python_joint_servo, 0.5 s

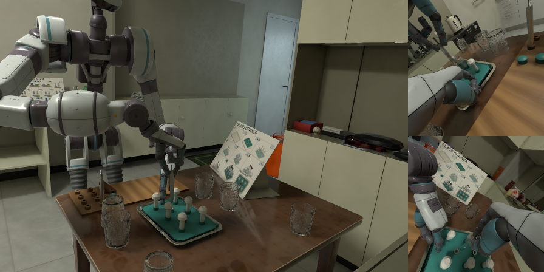R joints 76 29 -79 104 68 -51 -5, 595 125 184, 3 7 -100, 24 97 7, 0, tips 22 44 153, 25 72 154, 9 55 79. L joints -2 19 -7 125 22 -68 -7, 462 176 25, 3 -2 -100, -91 41 -3, 0, tips 45 -95 117, 40 -136 150, 8 -50 80. Torso joints 536. Base. Camera 1494 -330 572, -81 53 -24, 53 85 7
right.servo_j([1.318, 0.515, -1.384, 1.818, 1.184, -0.891, -0.091])
right.gripper.move(0.000)
right.move_thumb(0.022, 0.044, 0.153)
right.move_index(0.025, 0.072, 0.154)
right.move_middle(0.009, 0.055, 0.079)
left.servo_j([-0.028, 0.328, -0.115, 2.189, 0.390, -1.181, -0.130])
left.gripper.move(0.000)
left.move_thumb(0.045, -0.095, 0.117)
left.move_index(0.040, -0.136, 0.150)
left.move_middle(0.008, -0.050, 0.080)
torso.move(0.536)
base.move(0.000, 0.000, 0.000)

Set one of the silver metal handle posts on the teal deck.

right.servo_j([1.318, 0.514, -1.383, 1.815, 1.179, -0.890, -0.085])
right.move_thumb(0.022, 0.053, 0.150)
right.move_index(0.026, 0.063, 0.152)
left.servo_j([-0.003, 0.326, -0.134, 2.169, 0.367, -1.236, -0.121])
left.move_thumb(0.045, -0.096, 0.117)
left.move_index(0.040, -0.131, 0.151)
